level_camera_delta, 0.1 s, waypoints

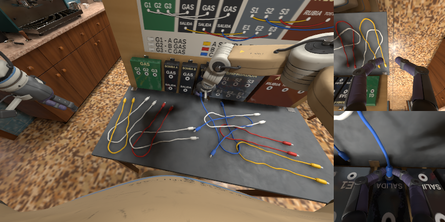R 205 485 469, 8 91 40, -98 0 20, 11, tips 0 -14 146, 0 13 146. L -363 325 245, 4 98 20, -99 0 17, 27, tips 0 22 146, 0 -22 147. Base. Head 0 54. Camera 569, 0 81 58, 100 0 0

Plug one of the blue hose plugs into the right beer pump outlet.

R500500502500500500489t500515494i500480491 L500500500501501500501t500501500i500500499 E496496
